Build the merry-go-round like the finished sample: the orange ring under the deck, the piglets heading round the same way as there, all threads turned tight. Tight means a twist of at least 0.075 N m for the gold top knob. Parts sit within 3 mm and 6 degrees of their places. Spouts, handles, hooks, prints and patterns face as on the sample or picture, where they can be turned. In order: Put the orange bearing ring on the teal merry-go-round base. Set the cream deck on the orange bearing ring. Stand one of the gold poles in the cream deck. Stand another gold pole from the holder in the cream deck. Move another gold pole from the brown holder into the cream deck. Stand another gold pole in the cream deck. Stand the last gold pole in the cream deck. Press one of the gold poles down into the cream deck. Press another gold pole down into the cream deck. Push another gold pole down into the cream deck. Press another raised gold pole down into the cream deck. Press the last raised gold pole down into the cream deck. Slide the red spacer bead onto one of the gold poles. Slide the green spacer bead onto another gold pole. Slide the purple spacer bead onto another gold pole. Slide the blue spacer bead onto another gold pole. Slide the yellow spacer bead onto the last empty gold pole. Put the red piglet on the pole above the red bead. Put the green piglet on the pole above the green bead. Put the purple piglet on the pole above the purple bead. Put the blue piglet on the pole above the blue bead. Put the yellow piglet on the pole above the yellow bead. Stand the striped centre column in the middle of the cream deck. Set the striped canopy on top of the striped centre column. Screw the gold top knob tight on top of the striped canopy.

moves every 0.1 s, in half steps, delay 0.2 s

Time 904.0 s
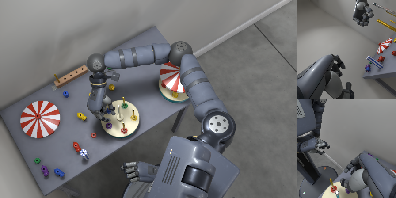C569 R478802349546583470446499416007t515530624i516563626m507543574r490540566l478539559e545764398 L494819296421560485562575476025t516481607i517425607m506457574r490460566l479461559e526827221

R464504534502538501500
R466504535502538501500e520492507
R466504535500538500500
R464504534500538500500
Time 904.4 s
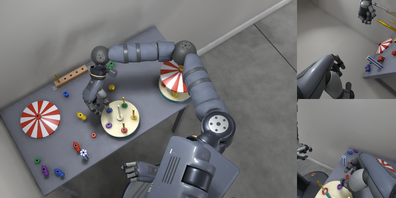C569 R469803356534583457422499437007t515530624i516563626m507543574r490540566l478539559e548764399 L494819296421560485562575476025t516481607i517425607m506457574r490460566l479461559e526827221

R465504532500538500500
R465504532502538501500
R467506530502538501500
R468506531500538500500
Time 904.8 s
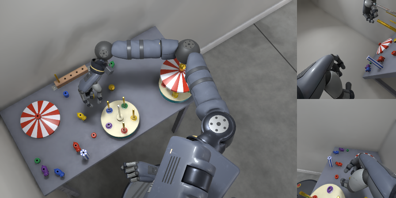C569 R461804364521583449408500462007t515530624i516563626m507543574r490540566l478539559e551763400 L494819296421560485562575476025t516481607i517425607m506457574r490460566l479461559e526827221

R465506532500538500500e508490503
R465506532502538501500e505486503
R467508530502538501500e505484503
R467510530500540500500e503488502
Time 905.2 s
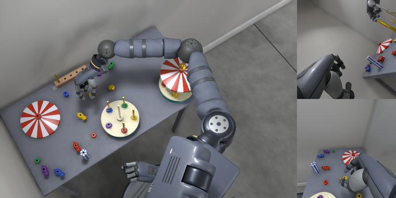C569 R454805370508583445401500486007t515530624i516563626m507543574r490540566l478539559e553762401 L495819296421560485562575476025t516481607i517425607m506457574r490460566l479461559e526827221

R467510530500540500500
R467510530500538500500
R468512529500538500500
R468512529502538501500
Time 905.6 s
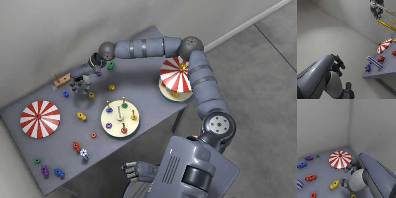C569 R445807377490584446402500518007t515530624i516563626m507543574r490540566l478539559e554759401 L494819296421560485562575476025t516481607i517425607m506457574r490460566l479461559e526827221

R466512527502538501500
R466514527500538500500
R466514527500540500500
R465514529500540500500e467490491
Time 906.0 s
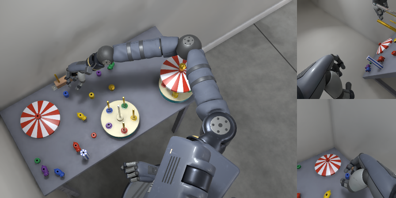C569 R438810384475584451411499545007t515530624i516563626m507543574r490540566l478539559e551756401 L495819296421560485562575476025t516481607i517425607m506457574r490460566l479461559e526827221

R467514530500540500500
R468514529500540500500
R466514527500540500500
R465516529500538500500
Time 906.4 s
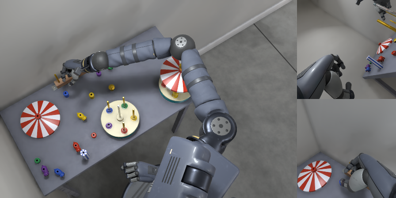C569 R430813391462584460427500569007t515530624i516563626m507543574r490540566l478539559e544754399 L494819296421560485562575476025t516481607i517425607m506457574r490460566l479461559e526827221

R463516528500538500500
R467516526500538500500
R468514524500538500500e451514473
R472518522500532500500e454512472
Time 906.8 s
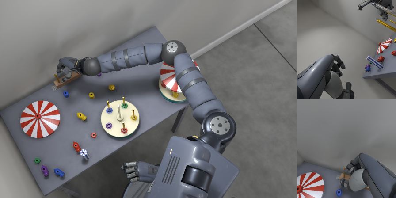C569 R422816397453584472450500586007t515530624i516563626m507543574r490540566l478539559e536759396 L495819296421560485562575476025t516481607i517425607m506457574r490460566l479461559e526827222

R479524517501524498500e460516474
R488528511501516498500e474514482
R494522505e485510490
R498512503e496510495
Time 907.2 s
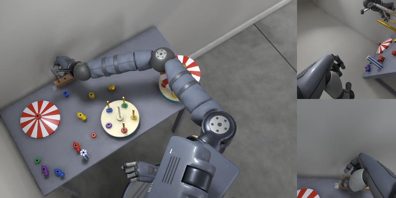C569 R416820403448584484471500596007t515530624i516563626m507543574r490540566l478539559e527763390 L494819296421560485562575476025t516481607i517425607m506457574r490460566l479461559e526826221

R500506500500502500500e500504497
hold
hold
hold
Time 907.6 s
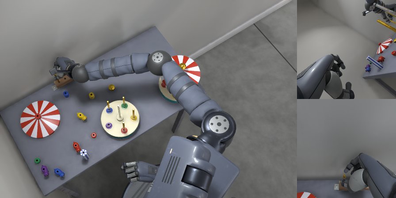C569 R415824404447584486475500597007t515530624i516563626m507543574r490540566l478539559e525764389 L495819296421560485562575476025t516481607i517425607m506457574r490460566l479461559e526827221

R500506500
R500510500t500503500i500494499
R498508499t500504500
R498504499t500504500i500494500
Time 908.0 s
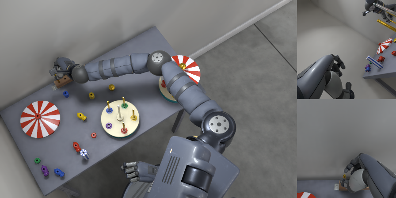C569 R415824403447584486475500597007t515530624i516563626m507543574r490540566l478539559e525765388 L494819296421560485562575476025t516481607i517425607m506457574r490460566l479461559e526827221

Rt500504500i501496500
R501500498t500504500i501496500
Ri501495500
Rt500501499i500498499
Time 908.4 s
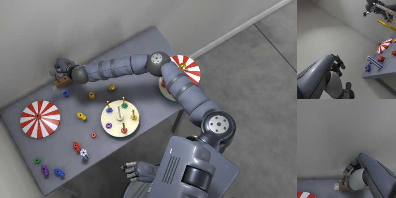C569 R415825403448584486475500597000t515535624i516557626m507543574r490540566l478539559e525765388 L494819296421560485562575476025t516481607i517425607m506457574r490460566l479461559e526827221

Rt501505498i501493497m500500499r500500499l501500499
Rt501511496i501490495m500500497r500500497l501500497
Rt501513496i502489496
Rm500500497r500500497
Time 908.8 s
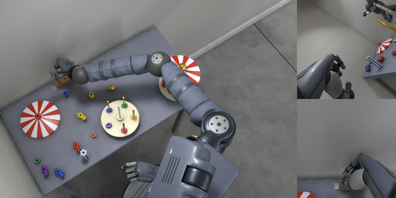C569 R415825403447584486475500597000t515535624i516555626m507543574r490540566l478539559e525765388 L494819296421560485562575476025t516481607i517425607m506457574r490460566l479461559e526827221

Rm500500497r500500497l500500498
Rt502511497m500500497l501501498
Rm500500497r500500497l501501498
Rm500500497r500500497l500501498
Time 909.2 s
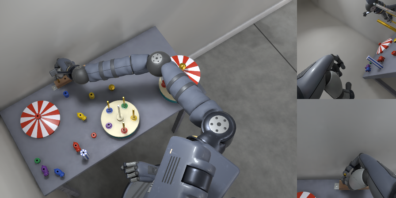C569 R415825403448584486475500597000t515537624i517554625m507543571r490540563l479540556e525765388 L494819296421560485562575476025t516481607i517425607m506457574r490460566l479461559e526827221

R500494500
R500474500m500500497r500501497l500500498
R500450500
R504434498500498500500i501488495m500501497l500501498
